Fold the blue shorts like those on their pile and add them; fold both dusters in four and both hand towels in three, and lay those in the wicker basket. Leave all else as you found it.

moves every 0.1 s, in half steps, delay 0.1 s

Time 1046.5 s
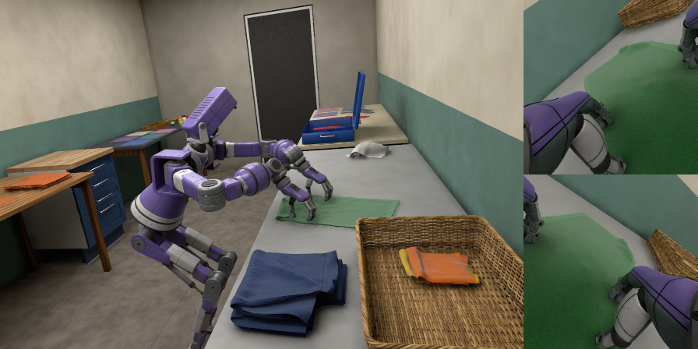C517 R525649593501600499589499455055t515514624i521583625m504585625r488581622e446605553 L547650637501600500410501545055t515486624i521418625m504415625r488419621e498607719

Rt501509499i500493500m500494500r500495500 Lt500491499i500507500m500506500r500505500
Rt500505499m500495500r500495500 Lm500505500r500505500
R499508502t500499500i500498500m500498500r500498500 Lt500501500i500502500m500502500r500502500
Rt499494501i500501500r500502500 Lt500507501i500498500m500500501r500498500
Rt499490501i500503500m500501500r500505500 Lt499510501i500496500m500498500r500495500
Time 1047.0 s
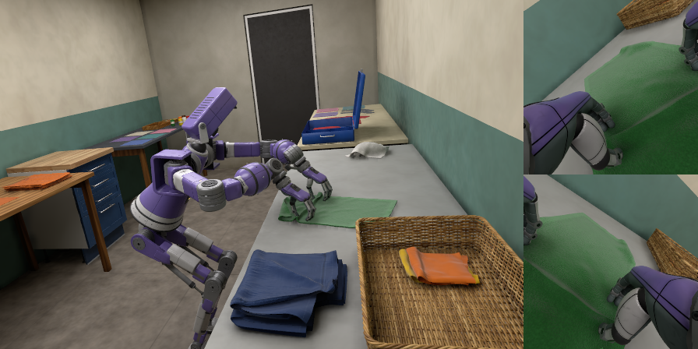C517 R526649593501600499589499455039t516523623i521576625m504578625r488576622e446605553 L548650637501600500410501544038t516476623i521424625m504422625r488424621e498607719

Rt499490501i500504500m500502501 Lt499510501
Rt500491500 Lt500509500i500496500m500498500
Rt500493500i501503500 Lt500508501m500498501
Li500497500
R500510500t500499500i500501500m500501500r500497500 Lt500501501i500500501m500501501r500502500
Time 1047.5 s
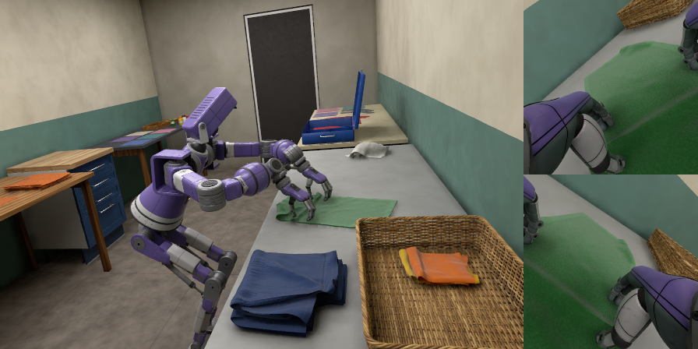C517 R525649593500600499589499455052t515513624i521580625m504579625r488580622e446605553 L547650637501600500410501544051t515487624i521421625m504421625r488420621e498607719

Rt501508500i500497500m500499500r500494500 Lt501494499i500502500r500506500
Rt501515499i500493500m500497500 Lt501486499i500507500m500502500
Rt502521497i500489499m500495499 Lt501479497i500511499m500504499
R500508500t501520496i500489498m500494499r500497499 Lt501480496i500512498m500506499r500503500
R500508500t501513498i500491499m500493500r500495500 Lt501487497m500507499r500505500
